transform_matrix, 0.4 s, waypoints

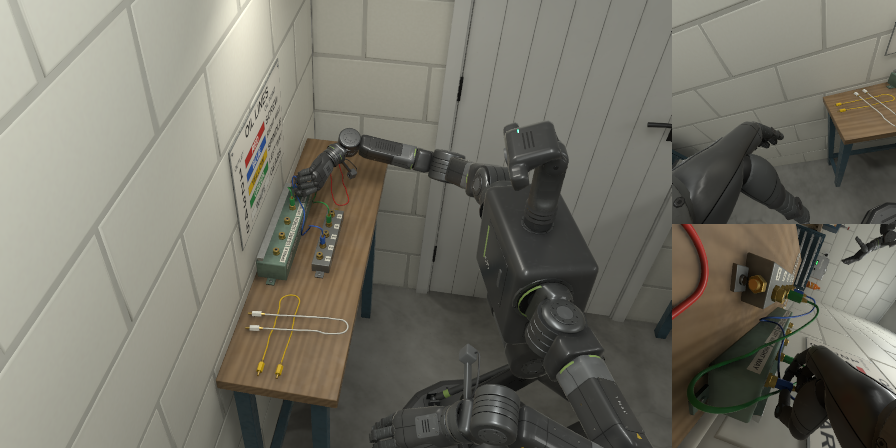R 537 -486 91, 94 2 -34, 0 100 5, 0, tips 16 37 104, 19 58 109, 6 45 63, -10 43 56, -22 42 51. L 347 401 257, 0 -34 -94, -100 0 0, 96, tips 15 12 123, 21 -106 124, 4 -106 125, -13 -107 122, -28 -104 102. Base. Camera 522 955 1296, -6 -73 -69, -100 8 0
right matrix: -0.339 -0.001 0.941 0.537 0.050 0.999 0.020 -0.486 -0.939 0.054 -0.339 0.091; gripper: 0.000; thumb: 0.016 0.037 0.104; index: 0.019 0.058 0.109; middle: 0.006 0.045 0.063; ring: -0.010 0.043 0.056; little: -0.022 0.042 0.051
left matrix: -0.002 -1.000 -0.001 0.347 -0.939 0.003 -0.343 0.401 0.343 0.000 -0.939 0.257; gripper: 0.096; thumb: 0.015 0.012 0.123; index: 0.021 -0.106 0.124; middle: 0.004 -0.106 0.125; ring: -0.013 -0.107 0.122; little: -0.028 -0.104 0.102
base: 0.000 0.000 0.000

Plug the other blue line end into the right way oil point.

right matrix: -0.338 -0.002 0.941 0.536 0.049 0.999 0.019 -0.486 -0.940 0.053 -0.337 0.093; gripper: 0.014; thumb: 0.017 0.026 0.107; index: 0.017 0.067 0.107; middle: 0.006 0.044 0.074; ring: -0.010 0.041 0.063; little: -0.021 0.039 0.058
left matrix: -0.002 -1.000 -0.001 0.346 -0.939 0.003 -0.343 0.401 0.343 0.000 -0.939 0.257
